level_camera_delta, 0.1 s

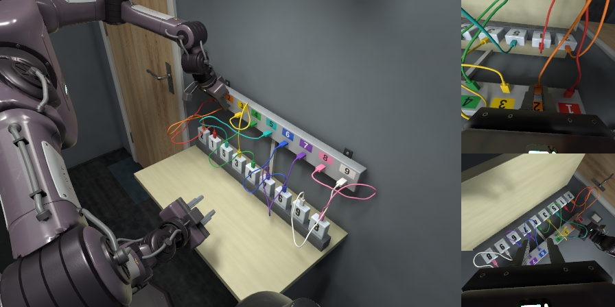R -67 629 551, 40 35 85, -63 -57 53, 36. L -26 579 970, 37 88 30, -63 0 78, 15. Base. Camera 796, 0 63 77, 100 0 0

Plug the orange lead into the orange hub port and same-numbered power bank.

R500500500 L504500503500500500486 B500500500
